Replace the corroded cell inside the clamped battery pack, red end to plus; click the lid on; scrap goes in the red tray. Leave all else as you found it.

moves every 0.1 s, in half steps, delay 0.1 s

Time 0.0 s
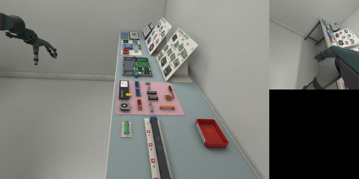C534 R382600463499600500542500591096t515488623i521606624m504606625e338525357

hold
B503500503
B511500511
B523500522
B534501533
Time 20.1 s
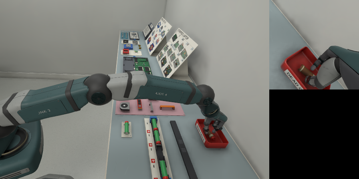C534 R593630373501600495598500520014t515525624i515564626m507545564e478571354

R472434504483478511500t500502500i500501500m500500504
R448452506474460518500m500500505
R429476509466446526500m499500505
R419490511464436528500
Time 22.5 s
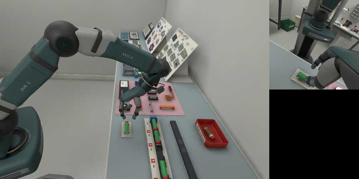C534 R502620376500596473400499496014t515526624i515567625m506544574e453538364

hold
R500502498500500500500
hold
R500504500t500497500i500503500
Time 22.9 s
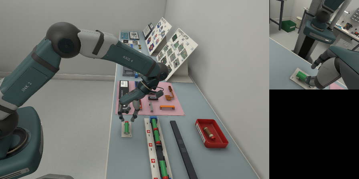C534 R501622376499597474400497494014t515526624i515567625m506544574e454539365

R498516500
R498532502498502500500
R500540500
R500540500
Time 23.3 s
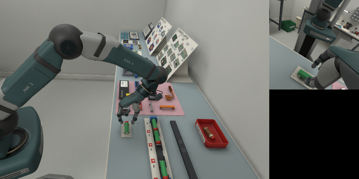C534 R501626376499596474400497495018t515524624i515570625m506544575e455540365

R498532500
R500524500
R500512500
hold
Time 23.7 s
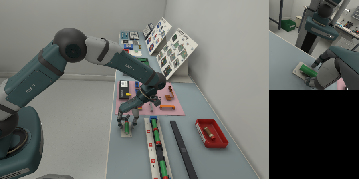C534 R501634376498596473400497495019t515523624i515570625m506544575e457542366

R500500500
hold
Rt500505500i500495500
hold
Rt500505500i500495500
Rt500504500i500495500
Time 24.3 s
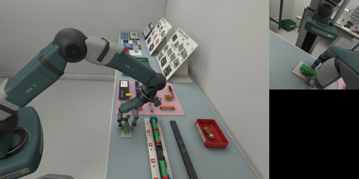C534 R501634376499596473400497495014t515526624i516567626m506544575e457543366

Rt500504500i500495500
Ri500495500
Rt500504500
Rt500504500i500500499
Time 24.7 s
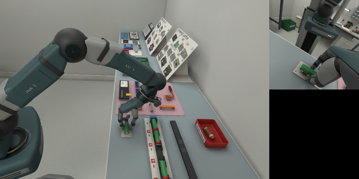C534 R501634376499596473400497495007t515531624i516563626m506544575e457543366

Rt500500499i500497499
Rt500504499i501492498m500500498
Rt501509497i502487496m500500497
Rt501512496i502485495
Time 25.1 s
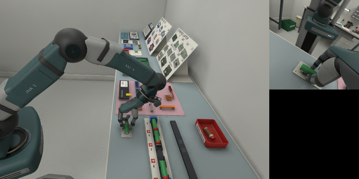C534 R501634376499596473400497495006t515532624i515561626m506544574e457543366

Rm500500497
Rm500500497
R500496500t501511497m500500497
R500492500m500500497
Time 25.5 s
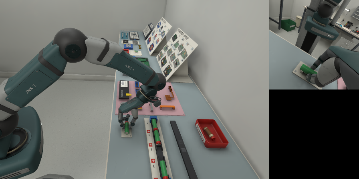C534 R501634376499596473400497495004t515533624i515561625m506544570e457543366

R500488500
R500476502i502487496m500500497
R500462500
R502442498497504496500
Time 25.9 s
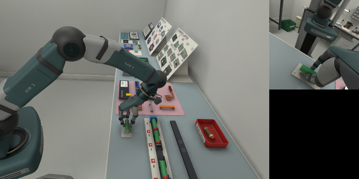C534 R501630376499596473400497495005t515532624i516560625m506544567e456541366

R505430493495510493500t501513496m500500497
R512448484489528479500
R520476475481546467500
R525490468479560459500
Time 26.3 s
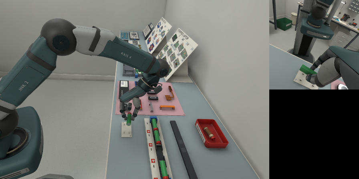C534 R503618373505594467401509509005t515532624i516560625m506545564e452536363

R527496465479566457500
R525498466481570458500
R527500467486572460500
R526500470488572459500
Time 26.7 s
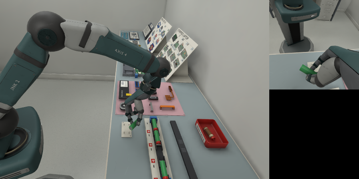C534 R509617365512585448425542551005t515532624i516560625m506545564e447531357

R524500472492572461500
R526500472494574462500
R526500472498576464500
R526500474503576465500
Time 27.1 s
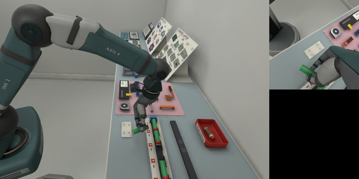C534 R515617359503579439477560577005t515532624i516560625m506545564e443527352

R527498476505574467500
R527498476509574466500
R529496475513576466500
R529496475517576467500
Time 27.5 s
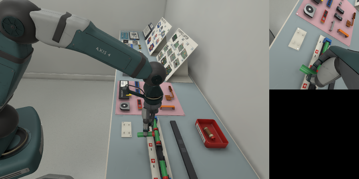C534 R520617353489583446537554575005t515532624i516560625m506545564e438524348

R531498475519574469500
R531498475523572468500
R531498475527570467500
R529496475527564467500
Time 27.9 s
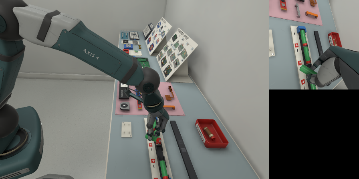C534 R526617349485592464579533552005t515532624i516560625m506545564e433521345

R527500476528558471500
R523510478525548476500
R517520481521538481500
R510532488514522488500
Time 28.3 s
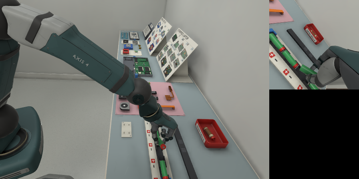C534 R533618345497599491599505513005t515532624i516560625m506545564e430520343

R505536495505510493500
R502524498
hold
hold
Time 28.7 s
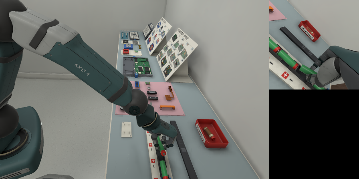C534 R534624344501600495600500505005t515532624i516560625m506545564e432521342

R500500500
R500502500
R500510500500500500500
R502518500
R502518500
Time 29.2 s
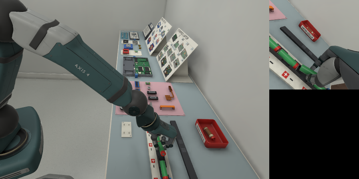C534 R534624344501600495600500505005t515532624i516560625m506545564e433521342

R500514502
R498512502
R501510504
R501508504
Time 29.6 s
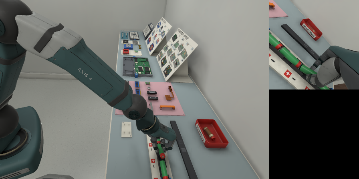C534 R534628344501600495600500505005t515532624i516560625m506545564e435522342

R500508502
R500510500t503513496i502488496m500501499
R500510498
hold
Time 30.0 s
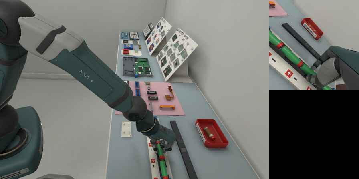C534 R534630344501600495600500505005t514532624i516560625m506545564e436523342

hold
Rt502510497i502491497
R500500500t500503499i500497499
R500498500t500499500i500501500
R500492500t500497500i499503500
R502474500t500495500i500505500
